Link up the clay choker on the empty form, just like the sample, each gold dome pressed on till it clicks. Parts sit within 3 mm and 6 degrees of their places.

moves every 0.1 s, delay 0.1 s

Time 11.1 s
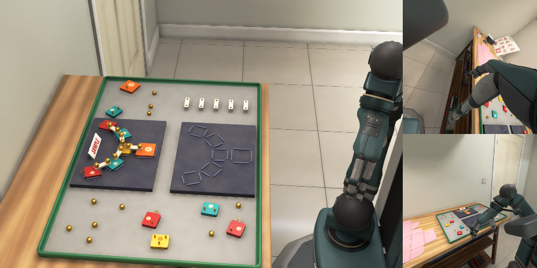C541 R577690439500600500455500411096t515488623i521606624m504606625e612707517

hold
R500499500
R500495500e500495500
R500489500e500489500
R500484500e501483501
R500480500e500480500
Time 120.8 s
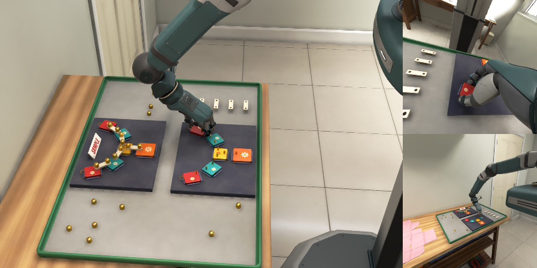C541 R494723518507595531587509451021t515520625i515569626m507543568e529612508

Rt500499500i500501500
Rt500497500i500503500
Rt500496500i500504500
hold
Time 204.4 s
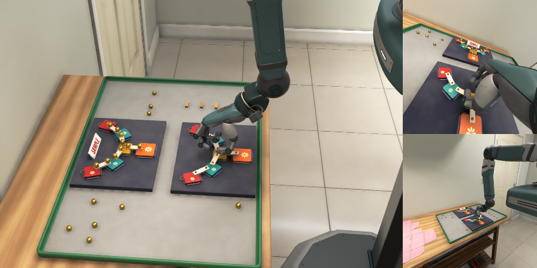C541 R500721489487594469407500537009t518530606i518564608m506544571e531585497

R448499467500494500500
R449499467500494500500
R449499467500495500500m500500501
R448500467500495500500
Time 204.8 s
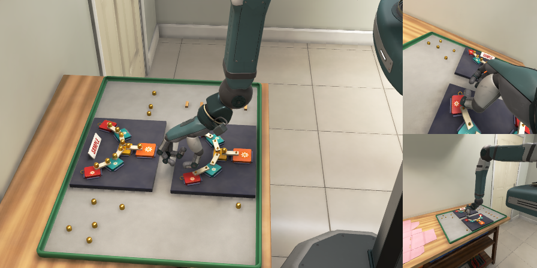C541 R479721475491594468404500528009t518530606i518564608m506544574e531586490

R448502467500496500500
R450504469500496501500
R461512475500497501500
R474518483
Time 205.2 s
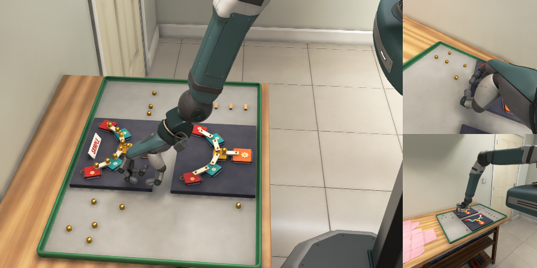C541 R458722462494594467402501522009t518530606i518564608m506544574e531595484

R487515492
R495506498500500501500
R500501501
hold
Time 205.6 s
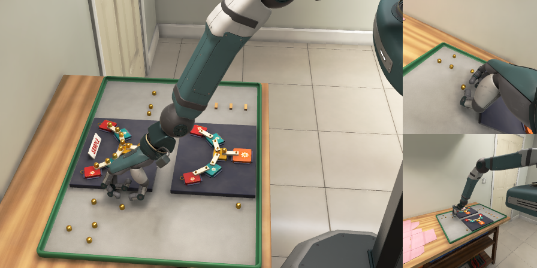C541 R451727457494594467402501520009t518530606i518564608m506544574e530605482

hold
hold
hold
R496504495500499500500
R492509490
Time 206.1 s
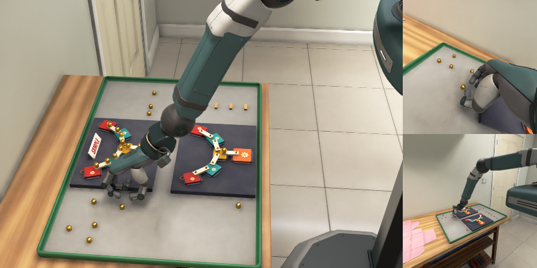C541 R451727457493594467402500520009t518530606i518564608m506544574e530605482

R493513491500499500500
R497513496
R500508500
R501503501
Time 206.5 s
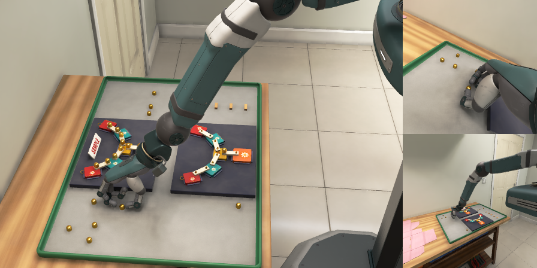C541 R448731454494594467402500519009t518530606i518564608m506544574e531611481

hold
hold
Rt500505500i500495500
hold
Ri500495500
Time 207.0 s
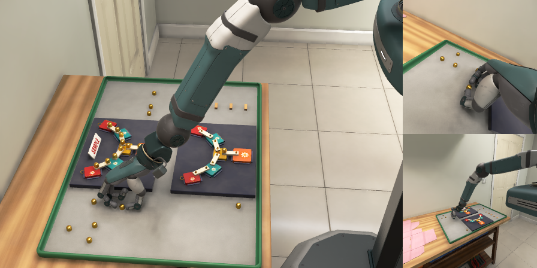C541 R449732454494594467402500519008t518531606i518563608m506544574e531612481

Ri501495500
Ri501495500
Rt500497500i500499499
R500499500t500499499i500499498m500500498
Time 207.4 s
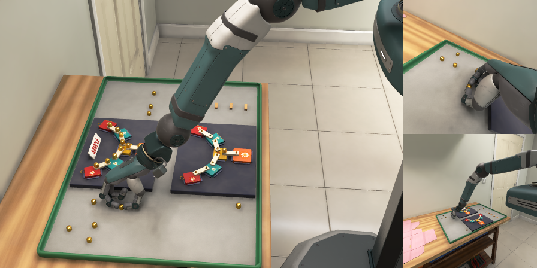C541 R449732454494594467402500519002t518534607i519558609m506544574e531612481

R501491500m500500497
R503482502t500503499i500498500m500500497
R514475509500501500500m500500497
R526475517500502500500m500500497
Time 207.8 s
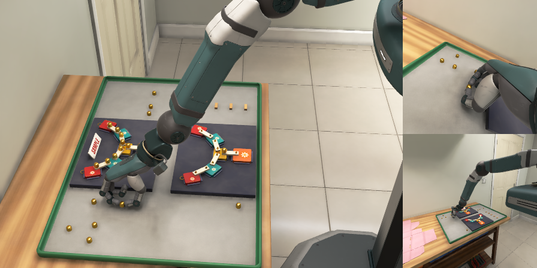C541 R449729454494594467402500519003t518533606i518558607m506544572e531608481

R536480524500503500500i500498499
R542488528500503500500
R545494530500504500500m500500499
R546498530500504499500
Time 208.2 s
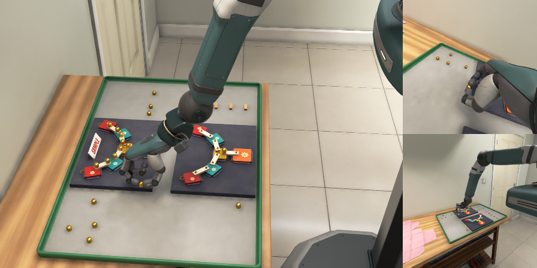C541 R462720463492594467403500522002t518534606i518558608m506544569e531592485

R546500530500504499500
R546500531500505499500
R545500531500505500500
R545501531500506500500
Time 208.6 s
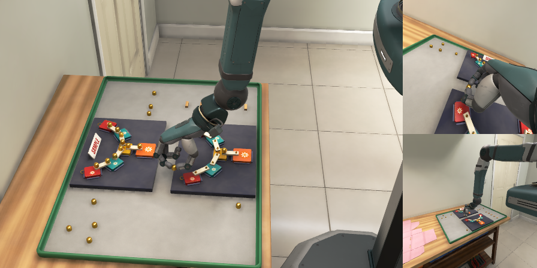C541 R483720477490594468404500530002t517534606i518558608m506544568e532584492

R544501530500506499500
R542502528500506499500
R532507521500504500500
R521512514500503500500
